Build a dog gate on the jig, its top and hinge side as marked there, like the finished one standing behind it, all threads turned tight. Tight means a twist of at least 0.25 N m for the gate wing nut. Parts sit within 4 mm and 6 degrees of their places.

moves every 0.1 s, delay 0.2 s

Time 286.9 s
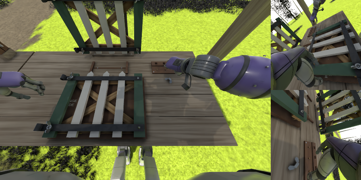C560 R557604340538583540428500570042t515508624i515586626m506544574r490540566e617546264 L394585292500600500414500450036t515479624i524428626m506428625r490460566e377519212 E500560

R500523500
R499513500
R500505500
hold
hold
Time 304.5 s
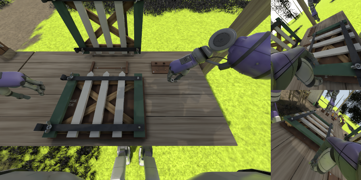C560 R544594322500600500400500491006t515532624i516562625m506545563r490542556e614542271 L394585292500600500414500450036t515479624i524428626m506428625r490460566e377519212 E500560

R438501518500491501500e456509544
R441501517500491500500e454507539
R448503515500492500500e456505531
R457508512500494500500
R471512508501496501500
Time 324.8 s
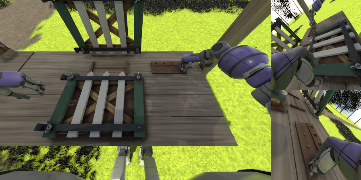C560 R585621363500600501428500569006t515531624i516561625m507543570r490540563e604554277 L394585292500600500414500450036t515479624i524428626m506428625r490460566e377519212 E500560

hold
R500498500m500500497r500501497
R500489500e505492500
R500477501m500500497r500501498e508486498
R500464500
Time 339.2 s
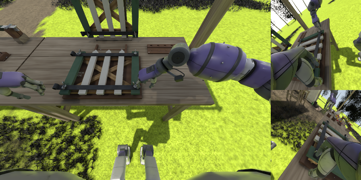C560 R513604312500600500400500500027t515516625i514574625m506543574r490540565e602550282 L394585292500600500414500450036t515479624i524428626m506428625r490460566e377519212 E500560

R478501509i500504501
R483500516i499506501
R493500520i499506501
R501500520i499506500
R504500514i499505500
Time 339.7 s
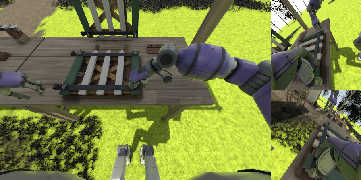C560 R503604315500600499400500500027t515517625i516573625m506543574r490540565e594552288 L394585292500600500414500450036t515479624i524428626m506428625r490460566e377519212 E500560

Ri498504500
hold
hold
R499500500500498500500t500504500i499501500
R497501498500495500500t500506500i499500500
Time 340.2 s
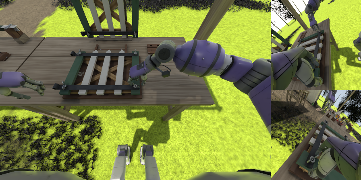C560 R503604319500600499400500499030t515517625i515579626m506543574r490540565e593552289 L394585292500600500414500450036t515479624i524428626m506428625r490460566e377519212 E500560

R496501497500494500500t500506500
R495502495500493500500t500505500i500499500e495498504
R496502496500494500500t500503499i501496499
R497501497500495500500t501512497i502486498m500500498r500501499
Rt500502500i500496500m500500501r500500501
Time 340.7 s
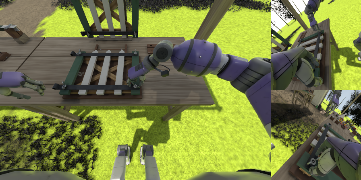C560 R501605318500600499401500489021t515524625i515578625m506543574r490540565e591552290 L394585292500600500414500450036t515479624i524428626m506428625r490460566e377519212 E500560

Ri499497501m500500501r500500501
Rt499496501i499498501
Rt500502499i500496499
R500500500500502500500t500499500i500497500
R500500500500514500500
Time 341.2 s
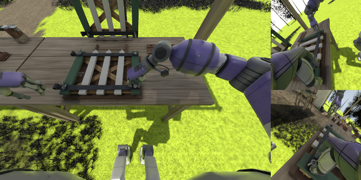C560 R501605317500600499401500487014t515527624i515569625m506543574r490540566e590552290 L394585292500600500414500450036t515479624i524428626m506428625r490460566e377519212 E500560

R500500499500526500500
R500500499500533500500
R500500500500534500500
R500500500500535500500
R500500499500535500500
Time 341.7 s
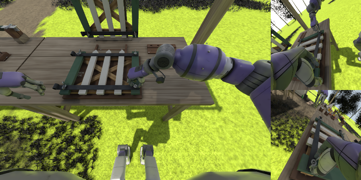C560 R501605317500600500404500529015t513526624i515568626m506543574r490540566e594553287 L394585292500600500414500450036t515479624i524428626m506428625r490460566e377519212 E500560

R500500499500535500500t503500500i500499499
R500500500500534500500
R500500500500530500500t504500500
R500500500501524500500t505500501i499498500
R500500500501520500500t504503500i500497500e488509503
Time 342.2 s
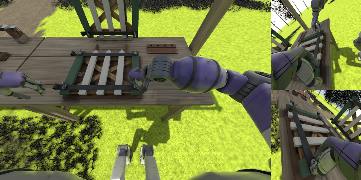C560 R501605317500600500437500578016t512525624i516569625m506543575r490540566e591561285 L394585292500600500414500450036t515479624i524428626m506428625r490460566e377519212 E500560

R500500500500518500500t503509498i500492498m500500497r500500498
R500500500500517500500t503511497i500490497r500500497
R500500500500517500500t504507498i500493498m500500497r500500497
R500500500500517499500t504505499i500495499m500500497r500500497
R500500500500516499500m500500497r500500497
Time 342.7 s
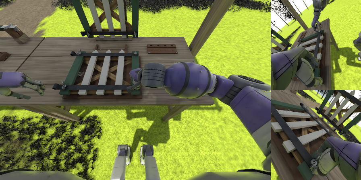C560 R501605317499600500466499594013t511528623i516567625m506543572r490540563e585566286 L394585292500600500414500450036t515479624i524428626m506428625r490460566e377519212 E500560

R500499500500513500500t505507499i500493498m500500497r500500497
R501500500500509500500m500500497r500500497
R501500500500506500500t506506499m500500497r500501498
R501500499500506500500m500500497r500501498
R501500499500506499500t506508499i499492498m500501498
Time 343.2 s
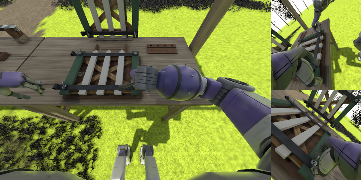C560 R501605317499600501486499599013t509527623i517567625m506544566r490541559e580569286 L394585292500600500414500450036t515479624i524428626m506428625r490460566e377519212 E500560

R500499500500506499500i500491498m500501498r500501498
R501499500500507500500t506509499m500501498e494500503
R501500500500507500500t507508499r500501499
R501500500500506500500t507507499i499493498
R501500499500506500500t507505500i499495499m500500501
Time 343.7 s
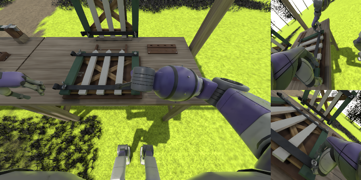C560 R501605317499600501495499600013t509528624i517567625m506545563r490542556e577570287 L394585292500600500414500450036t515479624i524428626m506428625r490460566e377519212 E500560

R501500499500506499500t507503500i499496499m500500502r500500501
R501500500500507499500t507502500i499497499m500499503r500499503
R501500500500507500500t506501500i498498499m500499504r500499504
R501500500500507500500i498498500m500499504r500499504
R501500499500506500500t507503500i499496499
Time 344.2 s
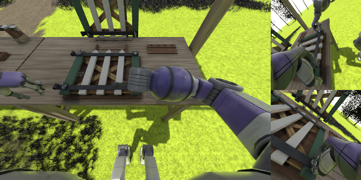C560 R501605317499600501505499600014t508527624i517568625m506544566r490541559e575572287 L394585292500600500414500450036t515479624i524428626m506428625r490460566e377519212 E500560

R501500499500506499500t507506500i499494499r499500500
R501500499499507499500t507505500i499495499m500500499
R501500500499507500500t507503500i498496499r500500499
R501500500500507500500t507502500i498497499
R501500499500507500500t508501500m500500501r500500501
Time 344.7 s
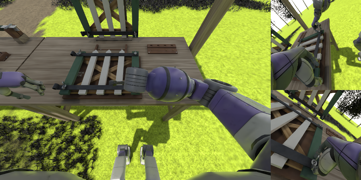C560 R501605317499600500514500599013t507527624i517568625m506544568r490541560e572573287 L394585292500600500414500450036t515479624i524428626m506428625r490460566e377519212 E500560

R501500499500507499500i498498499m500500502
R501500499500507499500t508500501i498498500m500500502r500500502
R501500499500507499500t508502500i498497499m500500502
R501500499500507500500t508505500i499495499m500501500e495499503
R500500499500506500500t508503500i498496499m500500499r500500499e497490509
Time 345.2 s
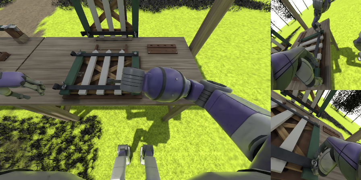C560 R501605317500600501525499597013t507527623i517568625m506543570r490541562e568574287 L394585292500600500414500450036t515479624i524428626m506428625r490460566e377519212 E500560

R500500499499506500500e498482514
R502500499499507500500i498497499e498478516
R502500499499508500500t509501501e497481514
R500500500500499500500i498498500m500500501r500500501e500505497
hold
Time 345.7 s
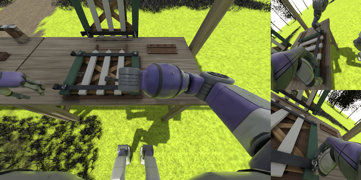C560 R501605317499600501533499594013t506527623i517568625m506544569r490541561e568566293 L394585292500600500414500450036t515479624i524428626m506428625r490460566e377519212 E500560

hold
Rm500500501
hold
R500500499500502500500t508501500i499498499r500500501
R500500499500506500500m500500501e495492506
R499500499500511500500i499499500e492479515
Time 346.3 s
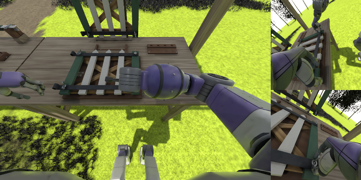C560 R501604317499600501529499596014t507527624i516568626m506543571r490541562e568569291 L394585292500600500414500450036t515479624i524428626m506428625r490460566e377519212 E500560

R499500499499513500500t509500501m500500501r500499501e489471519
R500500499499513499500t510501501i498498499e489473517
R501500499499510499500i498498499e490482512
R500500500500500500500t511500501e500501499
hold
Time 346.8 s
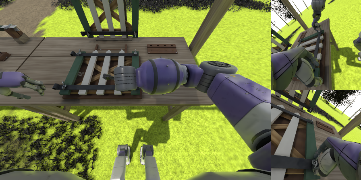C560 R500605317499600501545499589013t504527623i517568626m506543572r490540564e564558299 L394585292500600500414500450036t515479624i524428626m506428625r490460566e377519212 E500560

hold
hold
hold
R500500499500495500500t510501501e504492503
R500500499500489500500i499497500e509483506
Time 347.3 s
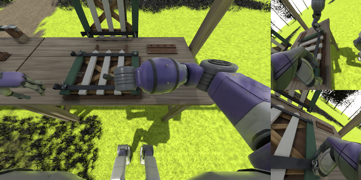C560 R500605318499600502542499591013t505527623i517568625m506543572r490540564e565560297 L394585292500600500414500450036t515479624i524428626m506428625r490460566e377519212 E500560

R500500499500482500500r500500499
R500497500500477500500m500500499
R502482500500478500500i499498499e523479500
R508467501500482500500t504500500i499500499e525472500
R529470502500484500500m500500501r500500501
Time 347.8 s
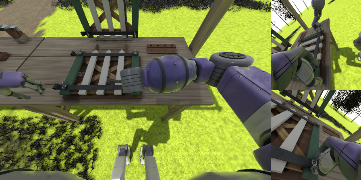C560 R501604317499600501514499599013t512527624i516566626m506543571r490540563e574550299 L394585292500600500414500450036t515479624i524428626m506428625r490460566e377519212 E500560

R552483502499483500500t501498500i500502500m500500502r500500503
R564491503499482500500m500500502
R565493502500482500500m500500502
R565493503500481500500
R566494503500481499500
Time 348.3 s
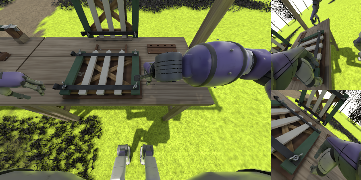C560 R522593318499600500482500598014t515526624i515567625m506543573r490540566e606539281 L394585292500600500414500450036t515479624i524428626m506428625r490460566e377519212 E500560

R566494503500481500500
R567494503500481500500
R566494503500481500500
R566494503500481499500
R566494504500481499500
